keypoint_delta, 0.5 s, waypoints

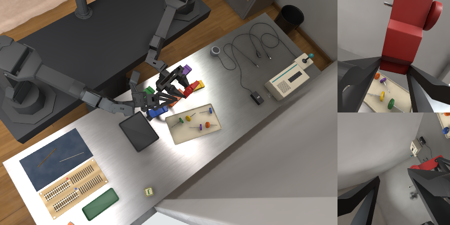R 132 754 330, 98 6 21, -11 96 24, 47. L 213 876 418, 75 2 -66, -66 -5 -75, 40. Camera 1057, 15 93 35, 99 -16 0

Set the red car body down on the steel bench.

R417481466501498466507498468 L525480538437536473451539443
